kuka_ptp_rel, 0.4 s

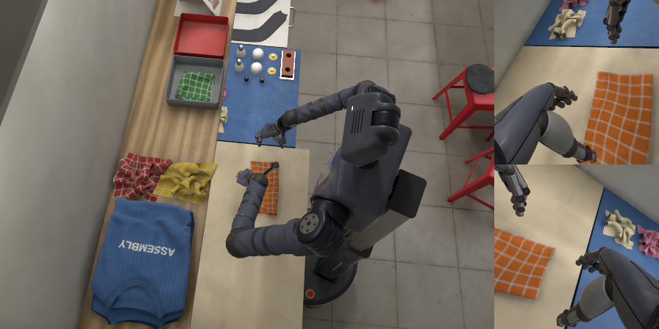R joints 4 44 -45 93 29 -41 30, 390 -237 78, -21 6 -98, 95 23 -19, 90, tips 15 -6 124, 21 99 125, 4 99 125, -12 100 122, -28 100 105. L joints 41 16 -99 83 16 -50 76, 380 -32 78, -22 -3 -98, -91 37 19, 90, tips 15 6 124, 21 -99 125, 4 -99 125, -12 -100 122, -27 -97 106. Torso joints 931. Base. Camera 143 566 1784, 16 -36 -92, -90 -44 1

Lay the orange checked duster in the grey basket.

R: PTP_REL {A1 -8.57, A2 -4.98, A3 6.69, A4 4.39, A5 -13.72, A6 -2.28, A7 13.56}
L: PTP_REL {A1 1.55, A2 1.27, A3 -2.00, A4 -0.29, A5 1.37, A6 7.31, A7 -5.94}
L: GRIP(90.4)
